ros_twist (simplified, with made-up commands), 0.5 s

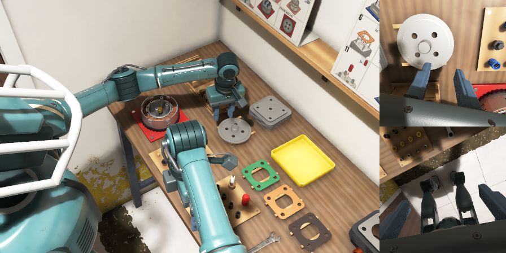R 349 -49 288, 0 0 -100, 0 -100 0, 110. L 596 335 84, 0 2 -100, -100 4 0, 38. Base. Camera 214 -482 1047, 21 63 -75, 95 -32 0

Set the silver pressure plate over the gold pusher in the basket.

right_twist: {linear: {x: 0.000, y: 0.000, z: 0.000}, angular: {x: 0.00, y: 0.00, z: 0.00}}
right_gripper: {position: 0.110}
left_twist: {linear: {x: 0.061, y: -0.041, z: -0.051}, angular: {x: 0.00, y: 0.00, z: 0.46}}
left_gripper: {position: 0.038}
cmd_vel: {linear: {x: 0.000, y: 0.000}, angular: {z: 0.000}}
